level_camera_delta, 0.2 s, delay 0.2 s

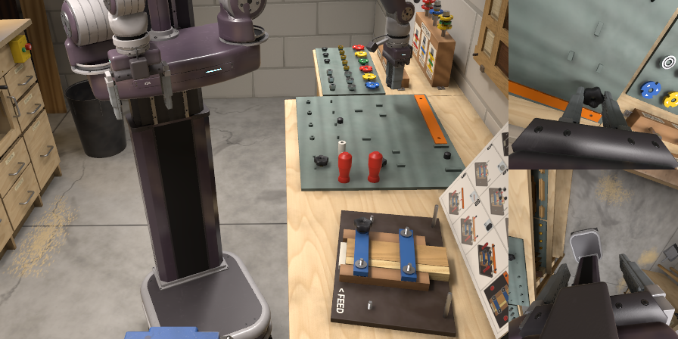R -250 468 982, 0 100 0, -92 0 -39, 94. L 405 679 1526, 1 100 1, -18 -1 98, 35. Base. Camera 1630, -2 54 84, 100 4 0

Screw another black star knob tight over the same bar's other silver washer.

R500500500500500500500 L456478416499460500490 B500500500
